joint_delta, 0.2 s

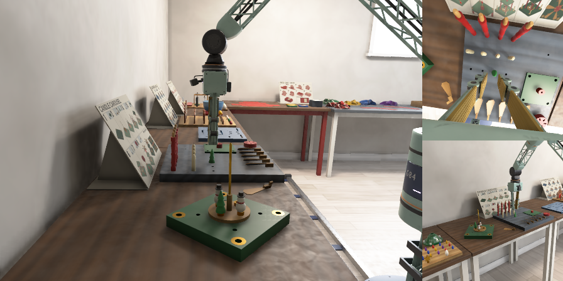R joints 7 45 92 1 43 -10, 865 -102 131, 0 2 -100, 4 -100 -2, 34. Torso joints 149. Camera 917 1035 381, -4 -97 -22, -100 3 3

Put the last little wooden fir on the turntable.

R499516508483471520500
